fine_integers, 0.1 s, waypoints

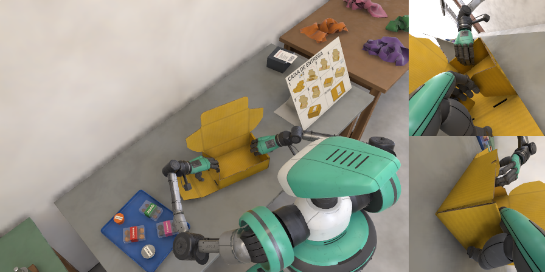R 524 -94 25, 54 9 -84, 5 99 14, 5, tips 16 35 124, 21 55 124, 4 57 124, -12 58 122, -27 61 109. L 513 168 45, 1 -31 -95, 1 95 -31, 63, tips 15 -8 124, 21 -86 125, 4 -86 125, -13 -86 122, -27 -85 110. Base. Camera -263 486 1378, 58 -23 -78, -46 -89 -7
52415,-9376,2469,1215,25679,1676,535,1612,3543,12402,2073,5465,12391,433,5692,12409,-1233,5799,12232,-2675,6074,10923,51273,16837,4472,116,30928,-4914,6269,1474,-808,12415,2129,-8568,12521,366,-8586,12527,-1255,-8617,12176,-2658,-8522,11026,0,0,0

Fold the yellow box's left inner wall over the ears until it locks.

52330,-9480,1760,1167,25528,1652,0,1667,4958,11873,2031,4783,12118,440,5461,12318,-1193,5443,12107,-2720,6078,10891,51467,19874,4807,108,30937,-4906,6261,1480,-816,12417,2130,-8589,12520,363,-8604,12530,-1257,-8638,12177,-2744,-8883,10889,0,-11,-5
